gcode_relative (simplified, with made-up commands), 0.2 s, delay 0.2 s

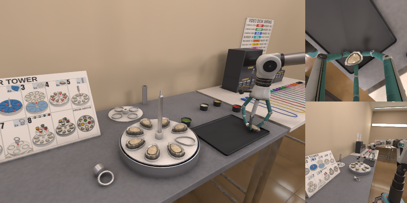R 340 -429 845, 0 0 -100, 9 -100 0, 44, tips 0 -29 199, 24 14 199, -24 14 199. Base. Camera 185 405 1253, 65 -65 -38, -70 -71 1

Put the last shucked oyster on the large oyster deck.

G91 G1 X8.0 Y22.2 Z19.0 A0.0 B-0.1 C-7.2 S29.0
